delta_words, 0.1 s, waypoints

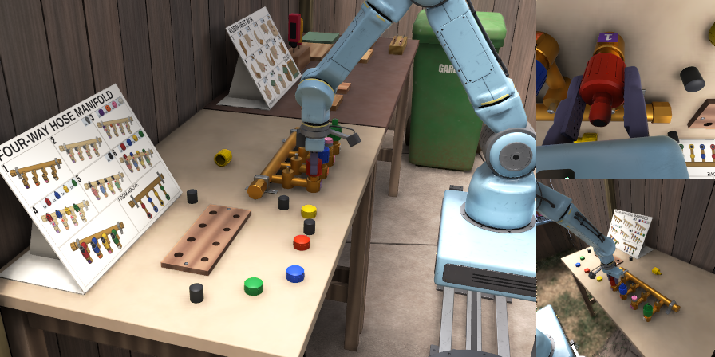R 107 595 1285, 0 100 1, -8 1 -100, 37. Camera 662, 0 44 90, 100 0 0

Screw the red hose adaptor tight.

R left 13 away 10 cw 55 tipleft 1 close 8
